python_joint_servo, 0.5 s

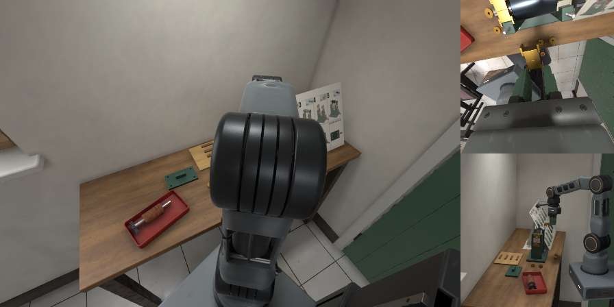R joints 55 -5 117 0 68 -36, 252 -272 1011, -1 0 -100, -32 -95 0, 24. Torso joints 414. Base. Head -45 46. Camera -4 110 1443, 49 -49 -72, -71 -70 0
arm.servo_j([0.954, -0.086, 2.046, -0.006, 1.188, -0.630])
arm.gripper.move(0.024)
torso.move(0.414)
base.move(0.000, 0.000, 0.000)
head.move(-0.790, 0.801)

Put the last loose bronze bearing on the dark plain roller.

arm.servo_j([0.986, 0.175, 1.777, -0.007, 1.195, -0.662])
arm.gripper.move(0.000)
base.move(0.000, 0.000, 0.001)
